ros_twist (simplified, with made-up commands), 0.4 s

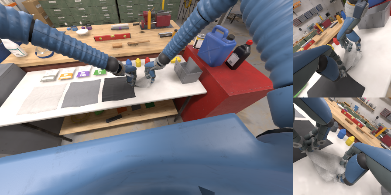R 752 -178 828, -3 -1 -100, 97 26 -4, 44, tips 26 40 198, 37 109 199, 7 109 199, -22 110 194. L 686 -4 868, 0 0 -100, -88 47 0, 0, tips 27 -69 195, 37 -92 200, 7 -84 197, -22 -84 193. Camera 94 -15 1472, 57 -11 -81, -19 -98 0

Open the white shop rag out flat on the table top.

right_twist: {linear: {x: 0.008, y: 0.001, z: 0.000}, angular: {x: 0.00, y: 0.00, z: 0.00}}
right_gripper: {position: 0.026}
right_thumb: {thumb_x: 0.002, thumb_y: 0.040, thumb_z: -0.008}
right_index: {index_x: 0.000, index_y: -0.021, index_z: -0.003}
right_middle: {middle_x: 0.000, middle_y: -0.013, middle_z: -0.002}
right_ring: {ring_x: 0.000, ring_y: -0.016, ring_z: 0.000}
left_twist: {linear: {x: 0.000, y: 0.000, z: 0.000}, angular: {x: 0.00, y: 0.00, z: 0.00}}
left_gripper: {position: 0.000}
left_thumb: {thumb_x: 0.000, thumb_y: 0.000, thumb_z: 0.000}
left_index: {index_x: 0.000, index_y: 0.000, index_z: 0.000}
left_middle: {middle_x: 0.000, middle_y: 0.000, middle_z: 0.000}
left_ring: {ring_x: 0.000, ring_y: 0.000, ring_z: 0.000}
